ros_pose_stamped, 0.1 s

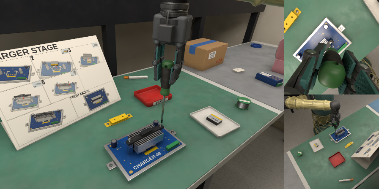R 727 -76 245, 0 1 -100, -76 -65 0, 31. Base. Camera 341 162 440, 79 -34 -51, -38 -92 3
pose: {position: {x: 0.7271, y: -0.0763, z: 0.2455}, orientation: {x: -0.908, y: 0.419, z: 0.001, w: 0.002}}
gripper: {position: 0.0311}
base: {forward: 0.0000, left: 0.0000, turn_left: 0.000}

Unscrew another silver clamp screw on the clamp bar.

pose: {position: {x: 0.7248, y: -0.0780, z: 0.2462}, orientation: {x: -0.788, y: 0.616, z: 0.001, w: 0.003}}
gripper: {position: 0.0000}
base: {forward: 0.0000, left: 0.0001, turn_left: 0.000}
